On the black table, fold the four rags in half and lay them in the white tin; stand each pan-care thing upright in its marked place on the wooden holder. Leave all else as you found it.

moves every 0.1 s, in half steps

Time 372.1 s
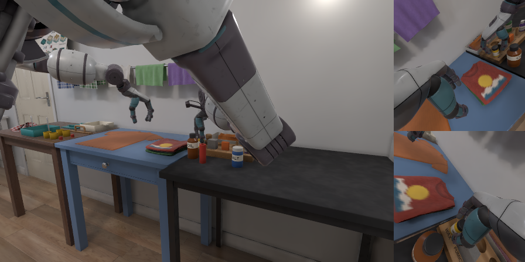C513 R503571514500600500481500598045t522526653i530590655m505591654e545537384 L427545522500600500433500426060t522482653i530402654m506402654e308470453

R500460500t500498500i500501500m500501500
R499450499t500496500i500503500m501503500
R497446492500504500500t500494500i500506500m501505500
R494444480500508500500t500493500i500507500m500507500
R487452467500514500500
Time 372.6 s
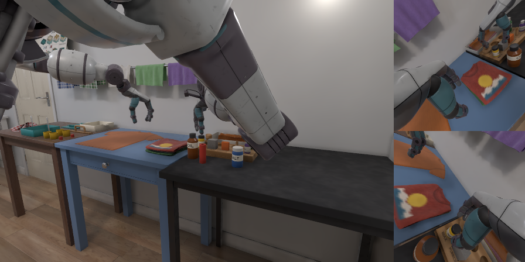C513 R503557513500600500484500599060t521518653i530598655m506598654e547534385 L427545522500600500433500426060t522482653i530402654m506402654e308470453

R480470455500516500500
R475488449499518499500m500501500
R472498446499518499500
R472502446500518500500
R476516451500514500500e499524473
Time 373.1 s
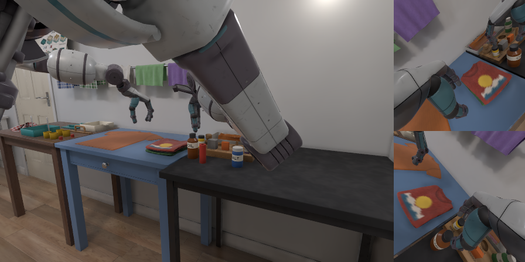C513 R496553499500600501500499600065t521515653i530600655m506601654e547540379 L427545522500600500433500426060t522482653i530402654m506402654e308470453

R480528460497512500500
R489544477
R493556490
R500556497500500500500
R500546500
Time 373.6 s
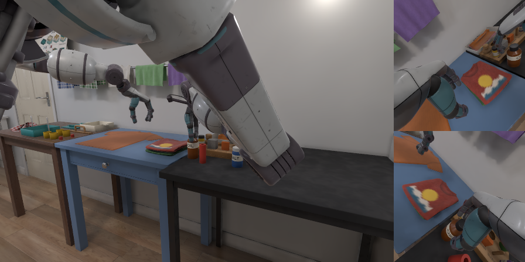C513 R493563493500600499505501600065t521515653i530600655m506601654e545546372 L427545522500600500433500426060t522482653i530402654m506402654e308470453

R500532500
R500524500
R500512500
R500504500
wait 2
R499500499
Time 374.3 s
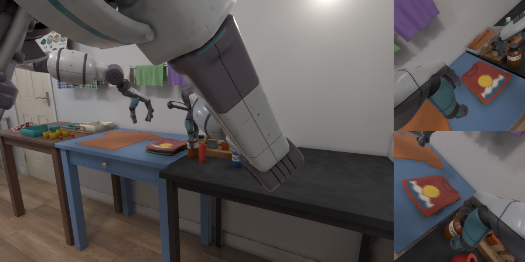C513 R493570494500600500505500600065t521515653i530600655m506601654e545548370 L427545522500600500433500426060t522482653i530402654m506402654e308470453

R497502500t500502500i500498500m500498500
Rt500506500i500495500m500495500
Rm500495500
Rt500505500i500495500m500495500
Rt500504500i500495500m500495500
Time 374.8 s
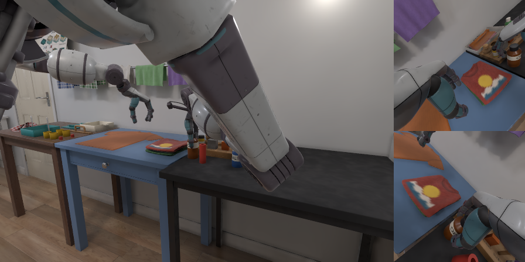C513 R493570494500600500505500600054t521521653i530595655m506595654e544548370 L427545522500600500433500426060t522482653i530402654m506402654e308470453

Ri500495500m500495500
Rt500503500i500495500m500495500
Rt500504500i500495500m500495500
Rt500501500i500499500m500499500
Rt501510499i499494499m500498499
Rt501520496i499489497m500495498
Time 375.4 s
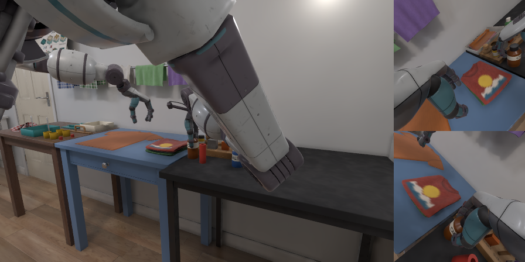C513 R493570494500600500505500600046t522524653i530590655m506590655e544548370 L427545522500600500433500426060t522482653i530402654m506402654e308470453

Rt502526494i499484496m500492497
hold
Rt502525494i500482496m501490498
hold
hold
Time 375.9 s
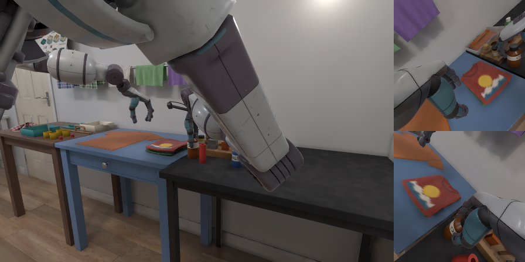C513 R493570494500600500505500600043t522526653i530589654m506589654e544548370 L427545522500600500433500426060t522482653i530402654m506402654e308470453

R500492500
R500482500
R500470500
R500462500
R500450500e510478518
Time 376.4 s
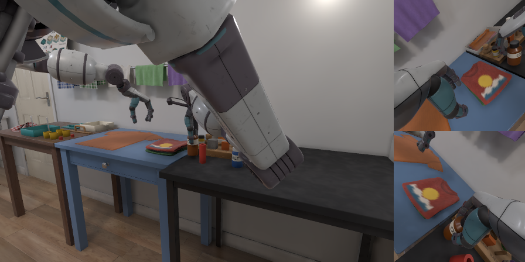C513 R493565494500600500505500600043t522525653i530589654m506589655e545547372 L427545522500600500433500426060t522482653i530402654m506402654e308470453

R503442500e513474521
R510434504
R517432508500502500500
R531438517500506500500
R545448525500508500500
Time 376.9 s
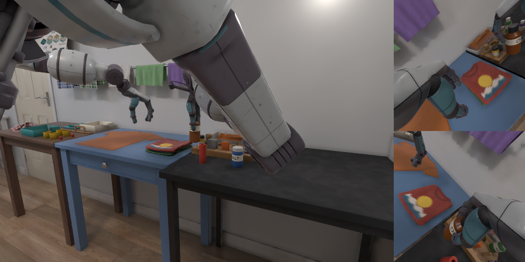C513 R497549495500600500507500600043t522525653i530589654m506589655e548540378 L427545522500600500433500426060t522482653i530402654m506402654e308470453

R557466534499508499500
R562478540499508499500
R562490542500506500500
R561492544501506499500e513474516
R561494547501508499500e510474516
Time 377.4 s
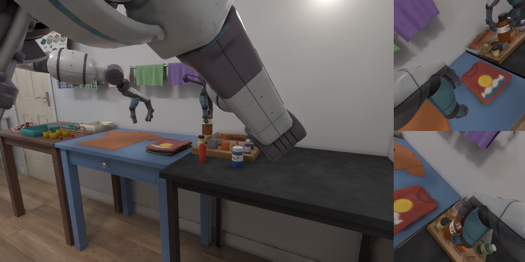C513 R513544506500600499513501599043t522525653i530589654m506589655e551533383 L427545522500600500433500426060t522482653i530402654m506402654e308470453

R559498548501510499500e504476518
R558506547500510500500e500480517
R557514548500508500500e499484518
R551526545501508499500e494490514
R541540538e493498507
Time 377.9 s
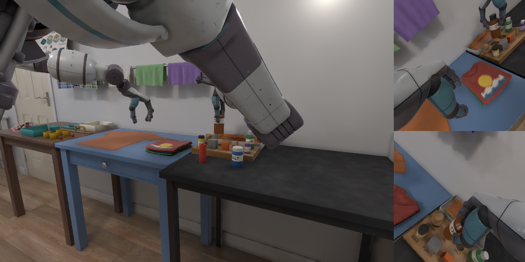C513 R528547518500600499521501598043t522525653i530589654m506589655e551527388 L427545522500600500433500426060t522482653i530402654m506402654e308470453

R527548524e493506499
R514552511503502500500e493516493
R504550504
R500540500
R499530499
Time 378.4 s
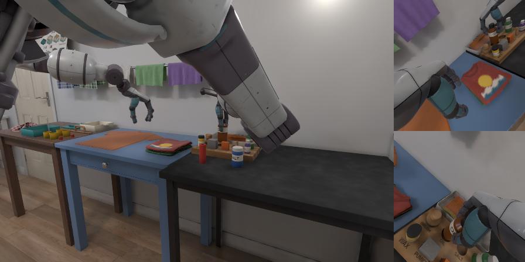C513 R532559522500600500523500597043t522525653i530589654m506589655e548530387 L427545522500600500433500426060t522482653i530402654m506402654e308470453

R500522500
hold
hold
R499498499
hold
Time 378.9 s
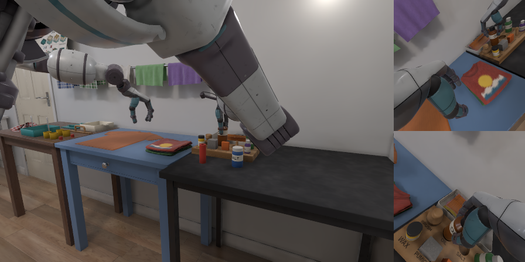C513 R532562522500600500523500597043t522525653i530589654m506589655e548532386 L427545522500600500433500426060t522482653i530402654m506402654e308470453

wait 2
R500500500
R501500501
R503502500
R503502500
R500504500
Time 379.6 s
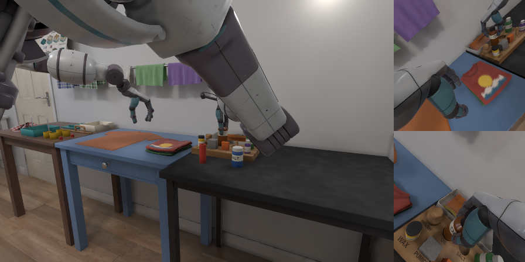C513 R532563522500600500523500597043t522525653i530589654m506589655e548532386 L427545522500600500433500426060t522482653i530402654m506402654e308470453

R500502500
R500504500
R500504500
R499506499
R500506500
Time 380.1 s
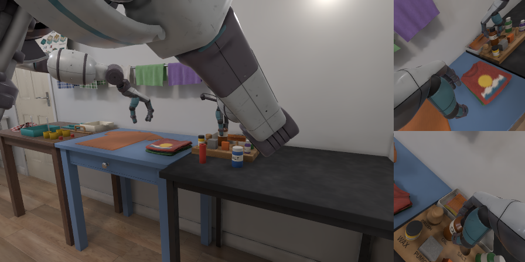C513 R532564522500600500523500597043t522525653i530589654m506589655e548532386 L427545522500600500433500426060t522482653i530402654m506402654e308470453

R500508500
R500508500
R500508500
R500506500
R500506500
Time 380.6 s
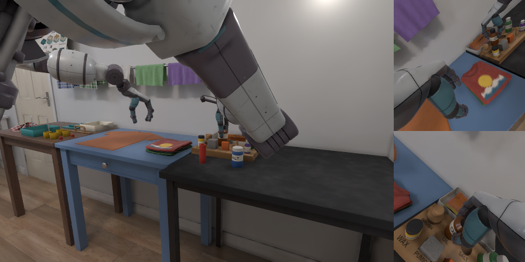C513 R532566522500600500523500597043t522525653i530589654m506589655e547533386 L427545522500600500433500426060t522482653i530402654m506402654e308470453

R500506500
R500504500
R500502500
R500502500
R500502500
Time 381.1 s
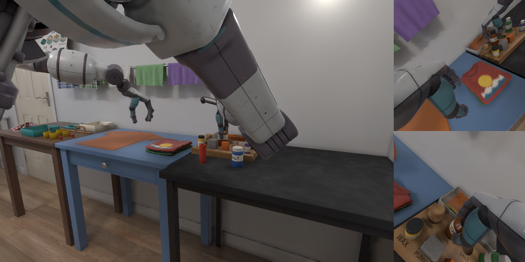C513 R532568522500600500523500597043t522525653i530589654m506589655e547534386 L427545522500600500433500426060t522482653i530402654m506402654e308470453

R500504500
R500506500
R500498500
hold
hold
hold
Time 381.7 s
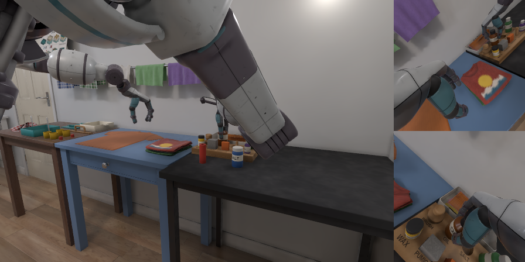C513 R532568522500600500523500597043t522525653i530589654m506589655e547534386 L427545522500600500433500426060t522482653i530402654m506402654e308470453

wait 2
R501500499t501516497i499490498m500494498
Rt500503500i500498500m500499500
Rt500499500i500501500m500501500
hold
Rt500500499i500501500m500501500
Rt500499500m500501500
Rt500496500i500504500m500504500
Rt500493500i500509500m500508500
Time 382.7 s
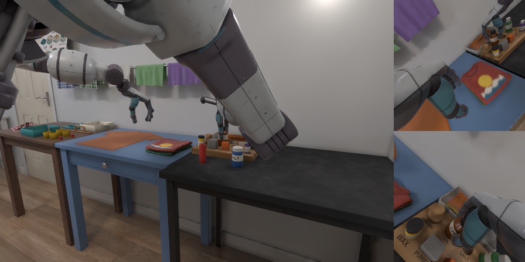C513 R532568522500600500523500597052t522521653i530593655m506593655e547534385 L427545522500600500433500426060t522482653i530402654m506402654e308470453

hold
Rt500497500
Ri499501500
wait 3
R500492500
R500482500
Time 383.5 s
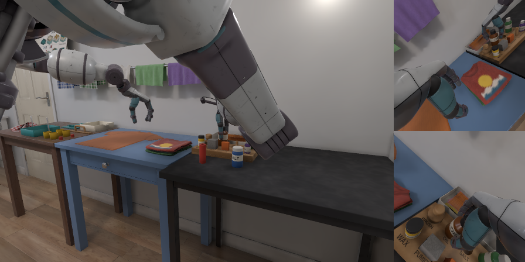C513 R532567522500600500523500597063t522516653i530599655m506599655e547534385 L427545522500600500433500426060t522482653i530402654m506402654e308470453

R500470500
R500462500
R500450500
R500442494
R504442473499502501500
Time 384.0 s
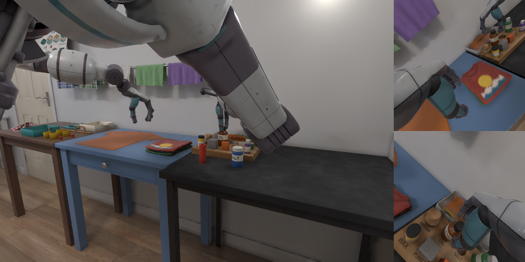C513 R532556522500600500523500597063t522516653i530599655m506599655e549530387 L427545522500600500433500426060t522482653i530402654m506402654e308470453

R513450448499504501500t500501500i500499500m500499500
R517468429500506500500
R518484422500506500500t500502500i500498500m500498500e540516443
R516498419499506501500t500504500i500498500m500498499
R516504419499506501500t500501500i500499500m500499500
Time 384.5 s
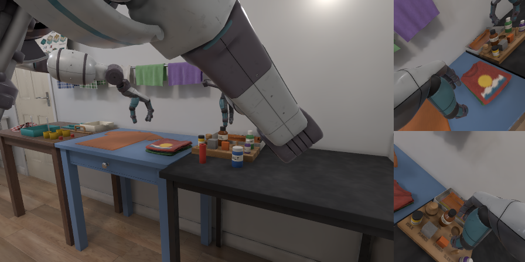C513 R536548506500600501527499596060t522518653i530598655m506598655e558533375 L427545522500600500433500426060t522482653i530402654m506402654e308470453

R514510418497506500500
R514512418497506500500
R513514417499506501500
R513518417497506500500
R511522418497504500500
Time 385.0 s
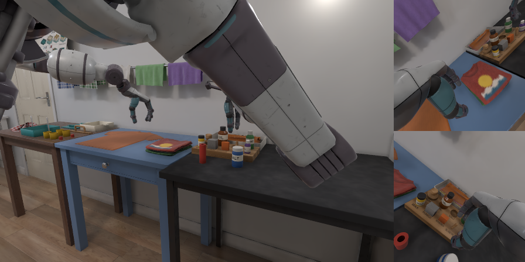C513 R539551482500600501532499595058t522519653i530597655m506597655e564540356 L427545522500600500433500426060t522482653i530402654m506402654e308470453

R508528421497504500500
R508540426499504501500e516516425
R507548436499504501500
R504556459
R501558482
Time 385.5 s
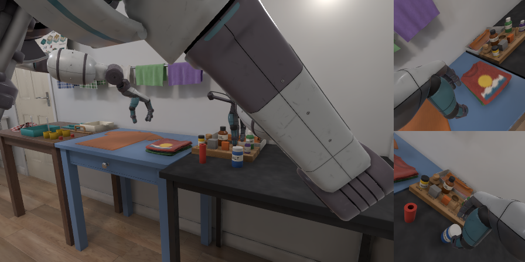C513 R541562465500600500535500594058t522519653i530597655m506597655e566545337 L427545522500600500433500426060t522482653i530402654m506402654e308470453

R500554497
R499546501
R500534500
R500524500
R500512500
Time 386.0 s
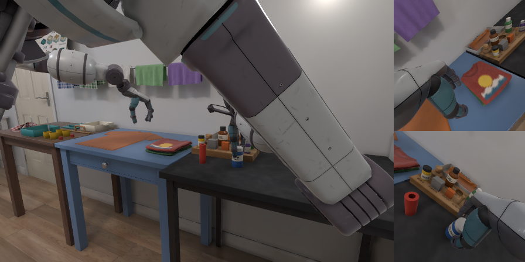C513 R541572465500600500535500594058t522519653i530597655m506597655e564548334 L427545522500600500433500426060t522482653i530402654m506402654e308470453

hold
hold
hold
R500502497t500501500i500498500m500498500
Rt500504500i500495500m500494500
Ri500495500
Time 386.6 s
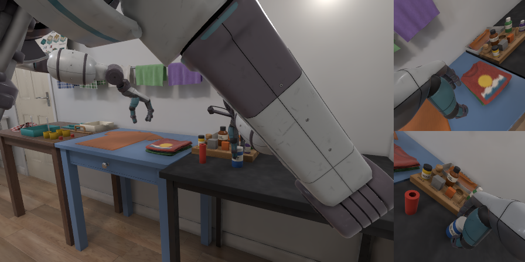C513 R541573464500600500535500594053t522521653i529594655m506593655e564549333 L427545522500600500433500426060t522482653i530402654m506402654e308470453

Rt500504500i500494500m500494500
Rt500504500i500494500m500494500
Ri500494500m500494500
Rt500504500i500494500m500499500
Rt500504500i500494499
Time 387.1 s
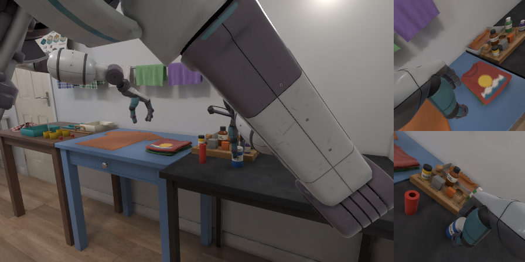C513 R541573464500600500535500594042t522525653i529586655m506587655e564549333 L427545522500600500433500426060t522482653i530402654m506402654e308470453

Ri500497499m500497499
Rt500512498i500491498m500493498
Rt501514497i500491498
Rt501516496i500489497m500494498
Rt501517496i500489497
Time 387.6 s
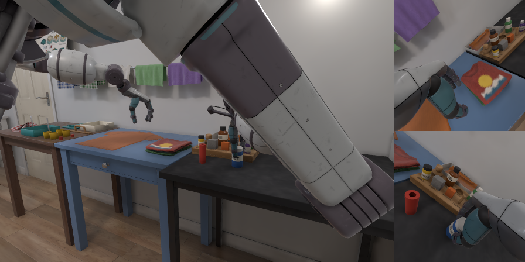C513 R541573464500600500535500594038t522527653i530585654m506586654e564549333 L427545522500600500433500426060t522482653i530402654m506402654e308470453

hold
hold
R500490500
R500482500
R500470500
R500462500
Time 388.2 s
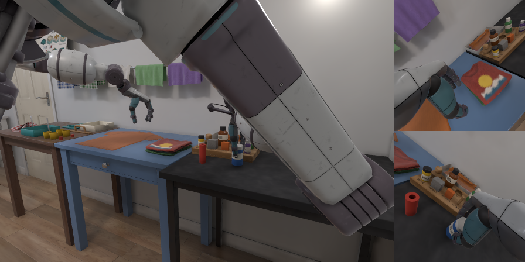C513 R541571464500600500535500594038t522527653i530585654m506586654e565548334 L427545522500600500433500426060t522482653i530402654m506402654e308470453

R499450501t502518496i499488497m501494498
R500442503t502521496i499487497m501493498e514478523
R501434510500502500500t502523495i500485496m500492498e516474533
R506428520t502524494i500484496m500491497
R508438537500504500500
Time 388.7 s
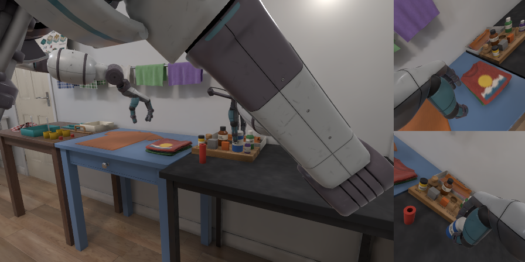C513 R541556466500600500536500593038t522527653i530585654m506586655e568543341 L427545522500600500433500426060t522482653i530402654m506402654e308470453

R513448555
R511466568499504499500
R510478575
R510488578
R510490578501502499500
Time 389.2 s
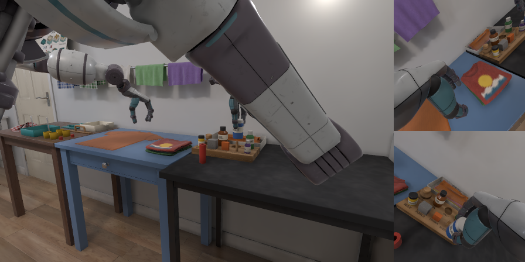C513 R544546482500600499539501592037t522527653i530585654m506585654e565537359 L427545522500600500433500426060t522482653i530402654m506402654e308470453

R508496576
R507500578
R507508578e482478555
R507516578e480478551
R508528571
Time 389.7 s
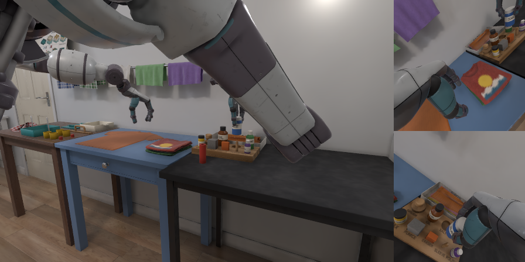C513 R547548505500600499539501592037t522527653i530585654m506585654e559531375 L427545522500600500433500426060t522482653i530402654m506402654e308470453

R508538559501498499500
R506552537
R504556518
R500552506503500500500
R500542500
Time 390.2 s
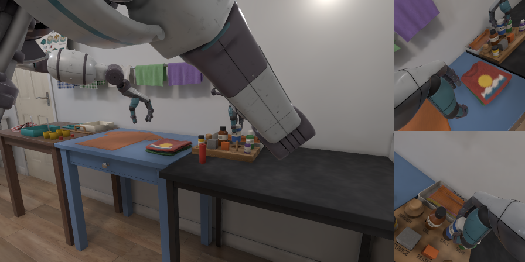C513 R548559514500600499539501592037t522527653i530585654m506585654e554532380 L427545522500600500433500426060t522482653i530402654m506402654e308470453

R501532499
R500524500
hold
R500504500
hold
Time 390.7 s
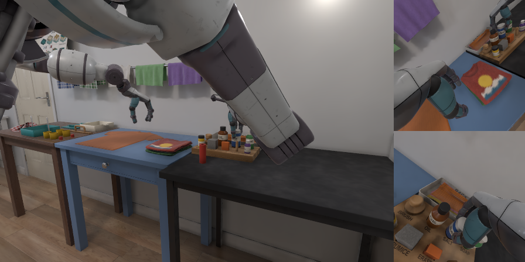C513 R548565514500600499539500592037t522527653i530585654m506585654e553535378 L427545522500600500433500426060t522482653i530402654m506402654e308470453

hold
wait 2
R499500499
R499502499
R500504500
R500504500
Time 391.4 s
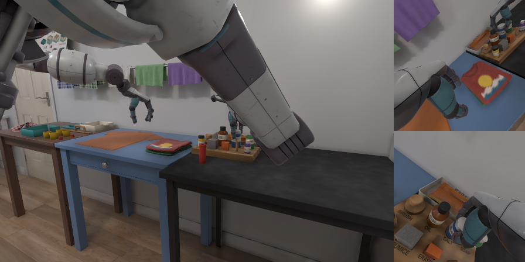C513 R548566514500600500539500592037t522527653i530585654m506585654e553535378 L427545522500600500433500426060t522482653i530402654m506402654e308470453

R500504500
R500504500
R500504500
R500504500
R500506500
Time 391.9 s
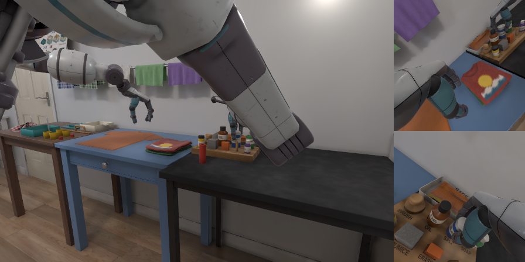C513 R548567514500600500539500592037t522527653i530585654m506585654e553535378 L427545522500600500433500426060t522482653i530402654m506402654e308470453

R500508500
R500510500
R500508500
R500508500
R500506500
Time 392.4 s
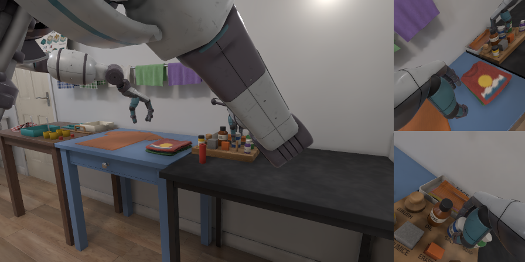C513 R548569514500600500539500592037t522527653i530585654m506585654e552536378 L427545522500600500433500426060t522482653i530402654m506402654e308470453

R499504499
R499504499
R501504499
R501504499
R500504500
